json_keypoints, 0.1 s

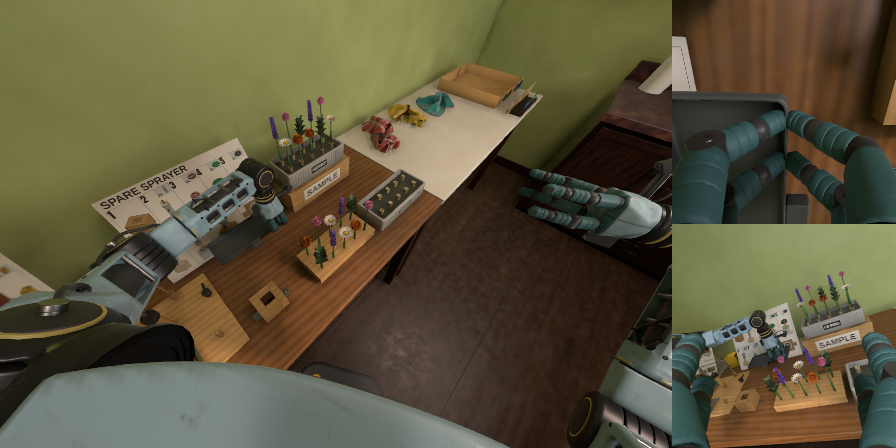R 478 -248 421, 31 95 -7, 86 -31 -41, 112, tips 19 -66 131, 19 66 131, -19 66 131, -19 -66 131. L 504 328 92, 0 0 -100, -50 -87 -1, 0, tips 19 8 129, 19 -5 129, -19 -6 129, -19 8 130. Base. Camera 125 19 696, 58 15 -80, 25 -97 0
{"right": {"points": [440.5, -361.9, 429.1, 421.6, -227.7, 447.8, 534.3, -268.8, 393.5], "thumb": [18.6, -65.9, 131.2], "index": [18.6, 65.7, 131.2], "middle": [-18.6, 65.7, 131.2], "ring": [-18.6, -65.7, 131.2]}, "left": {"points": [503.9, 327.8, 211.7, 499.5, 319.5, 91.6, 509.4, 336.8, 91.7], "thumb": [18.6, 7.7, 129.1], "index": [18.6, -5.4, 128.7], "middle": [-18.6, -5.5, 129.1], "ring": [-18.6, 7.6, 130.0]}, "base": [0.0, 0.0, 0.000]}

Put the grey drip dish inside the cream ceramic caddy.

{"right": {"points": [440.4, -362.2, 429.0, 421.6, -227.9, 447.7, 534.3, -269.1, 393.5]}, "left": {"points": [500.6, 321.4, 263.7, 495.4, 313.3, 143.6, 505.4, 330.6, 143.7], "thumb": [18.6, -6.8, 121.8], "index": [18.6, 14.4, 116.5], "middle": [-18.6, 15.5, 116.0], "ring": [-18.6, -17.1, 114.8]}}
